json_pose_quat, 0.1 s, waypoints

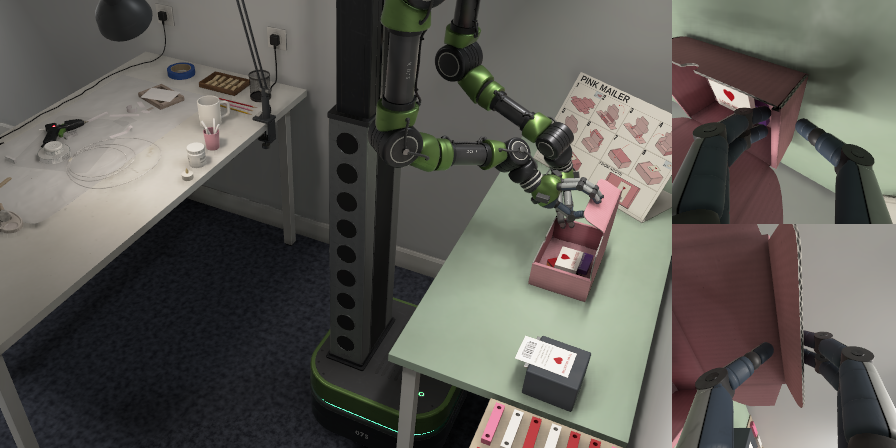R 496 -6 1016, 100 -3 -3, 3 0 100, 25, tips 0 -20 145, 12 21 146, -12 22 145. L 435 119 862, 36 -41 -84, 2 90 -43, 28, tips 0 21 145, 12 -22 146, -12 -25 146. Base. Camera 598 -1575 2052, -37 71 -60, 89 46 0
{"right": {"position": [0.496, -0.006, 1.016], "rotation": [0.499, 0.514, 0.500, 0.486], "gripper": 0.025, "thumb": [0.000, -0.020, 0.145], "index": [0.012, 0.021, 0.146], "middle": [-0.012, 0.022, 0.145]}, "left": {"position": [0.435, 0.119, 0.862], "rotation": [0.183, -0.030, 0.957, -0.221], "gripper": 0.028, "thumb": [0.000, 0.021, 0.145], "index": [0.012, -0.022, 0.146], "middle": [-0.012, -0.025, 0.146]}, "base": [0.000, 0.000, 0.000]}

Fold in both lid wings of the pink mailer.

{"right": {"position": [0.489, -0.004, 1.026], "rotation": [0.458, 0.550, 0.537, 0.448], "gripper": 0.035, "thumb": [0.000, -0.025, 0.145], "index": [0.012, 0.027, 0.146], "middle": [-0.012, 0.026, 0.147]}, "left": {"position": [0.430, 0.127, 0.872], "gripper": 0.034, "thumb": [0.000, 0.025, 0.145], "index": [0.012, -0.026, 0.147], "middle": [-0.012, -0.026, 0.147]}}
